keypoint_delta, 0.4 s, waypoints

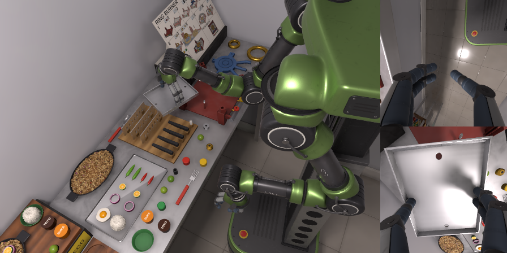R -174 983 916, 0 100 0, 61 0 -79, 113, tips 0 -65 147, 12 65 148, -12 65 148. L 30 1181 477, -33 93 13, 83 35 -42, 26, tips 0 22 145, 12 -21 146, -12 -21 146. Base. Camera 2011, -7 80 59, 100 9 0

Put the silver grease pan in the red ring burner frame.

R527513449451500466545500534t500468484i500525489m500529487 L500500500504502498497499501t500500500i500499500m500499500 B500500500
